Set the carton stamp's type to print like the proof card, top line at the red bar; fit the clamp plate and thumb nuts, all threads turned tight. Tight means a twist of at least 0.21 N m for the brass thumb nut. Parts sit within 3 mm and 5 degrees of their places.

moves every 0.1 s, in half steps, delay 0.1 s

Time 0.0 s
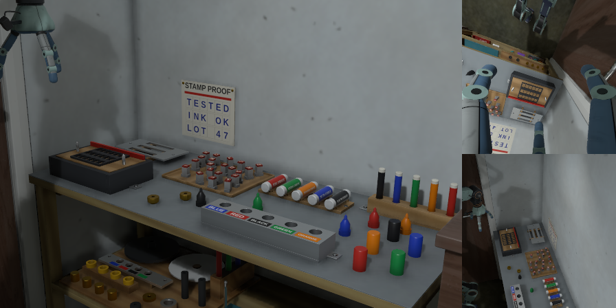C517 R390551579500600500433500574142t500418647i571541647m429541647e378464497

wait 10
B505501500
B517502500
B533503500
B547505500
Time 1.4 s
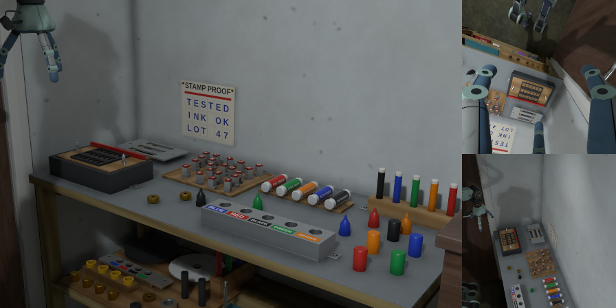C517 R391551580500600501433500574142t500418647i571541647m429541647e379464499

B553506500
B551505500
B544504500
B531503500
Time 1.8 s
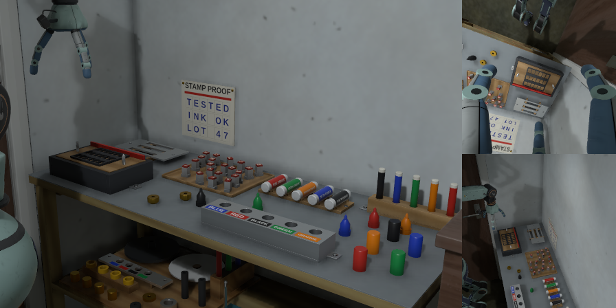C517 R406551597500600500433500574142t500418647i571541647m429541647e394464515

B514502500
hold
hold
hold
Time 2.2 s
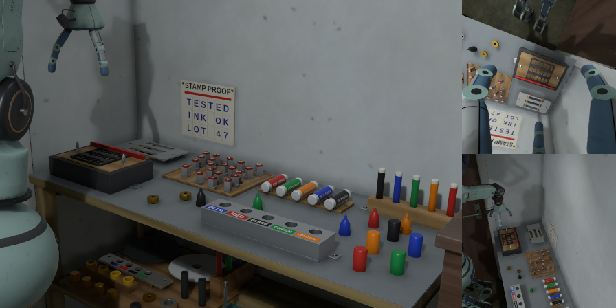C517 R412551604500600500433500574142t500418647i571541647m429541647e399464522

hold
hold
hold
hold
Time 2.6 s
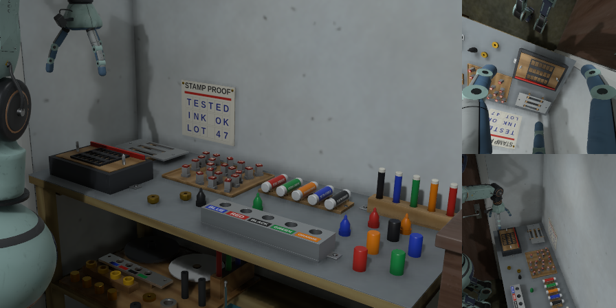C517 R412551603500600500433500574142t500418647i571541647m429541647e399464521

hold
R522604506500514500500t500503500i497498500m503498500
R548694512500530500500t500512500i490494500m510494500
R584680519500550500500i490494500m510494500
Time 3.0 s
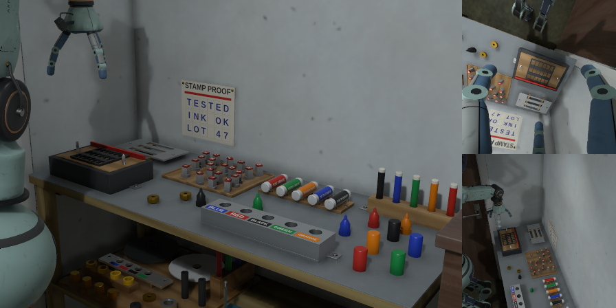C517 R413559604500600500436500577142t500419647i570540647m430540647e400464525

R613620525500568500500t500510499i491495499m509495499
R634584529501582498500t500506499i491495499m509495499
R648578532501590498500t500505500i490495500m510495500
R647574534501588498500t500505500i489494500m511494500
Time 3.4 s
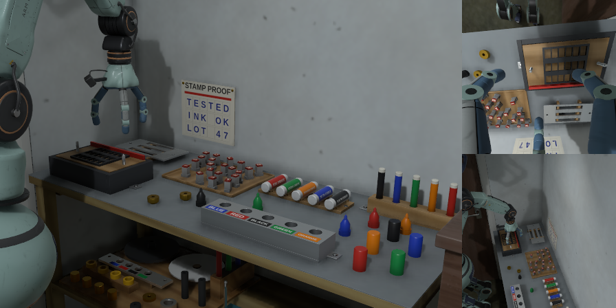C517 R436589609499600500478500598117t500433646i557533647m443533647e410472547

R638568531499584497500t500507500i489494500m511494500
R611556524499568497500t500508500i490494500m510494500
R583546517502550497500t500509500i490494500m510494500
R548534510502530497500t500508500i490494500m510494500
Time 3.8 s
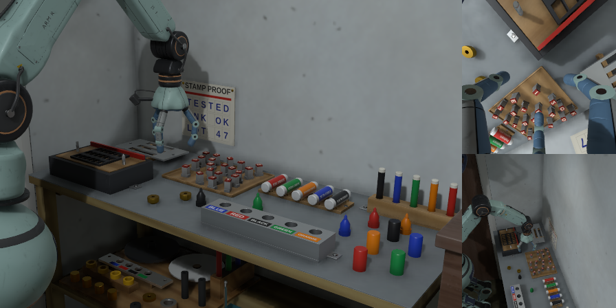C517 R464603616499600499536501593092t500441646i544526646m456526646e426486561

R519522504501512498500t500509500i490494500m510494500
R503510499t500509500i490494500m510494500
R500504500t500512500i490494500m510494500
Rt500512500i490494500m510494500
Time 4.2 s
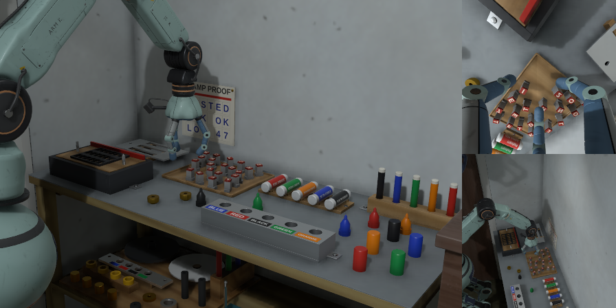C517 R470608617500600500549500587067t500452646i533519647m467519647e430490564

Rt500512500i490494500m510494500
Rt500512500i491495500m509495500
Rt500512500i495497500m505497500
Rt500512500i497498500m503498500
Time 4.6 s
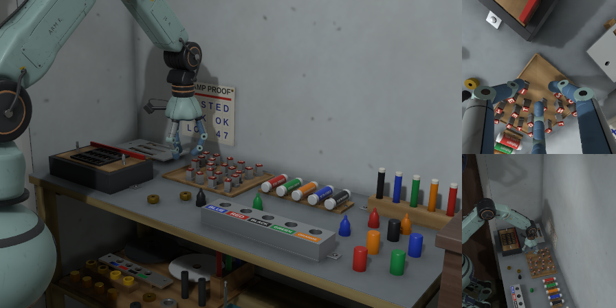C517 R470608617500600500549500587039t500467647i521512647m479512647e430490564

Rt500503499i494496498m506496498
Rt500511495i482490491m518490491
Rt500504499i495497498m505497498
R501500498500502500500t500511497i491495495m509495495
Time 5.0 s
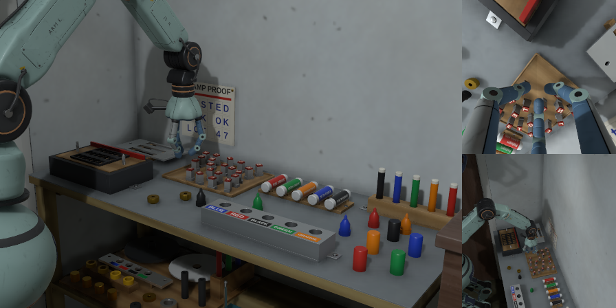C517 R470608617500600500549500587019t500477645i513507644m487507644e430490564

R502500497t500496502i507504504m493504504
R503502495t500497502i509505504m491505504
R504504493500502500500t500495503
R504512493
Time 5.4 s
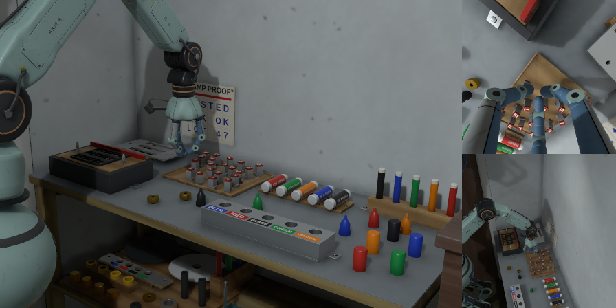C517 R471609617500600500549500587016t500480645i512507644m488507644e431490564

R503518495
R502516497
R501512498
hold
